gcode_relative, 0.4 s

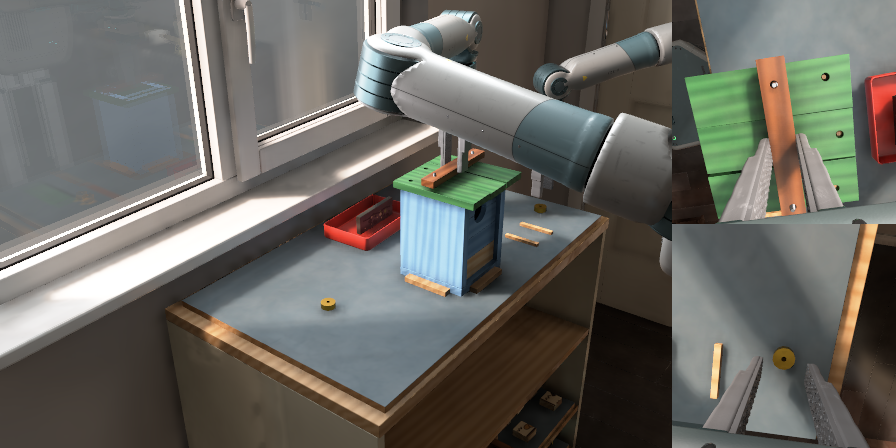R 493 -450 80, 0 0 -100, -10 -99 0, 47. L 555 -94 259, 0 0 -100, 100 -9 0, 27. Base. Camera -33 1121 816, 52 -72 -45, -82 -57 -4

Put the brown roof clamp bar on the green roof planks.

T2 G91 G1 X-0.1 Y0.7 Z-8.7 A0.0 B0.0 C0.0 S16.4
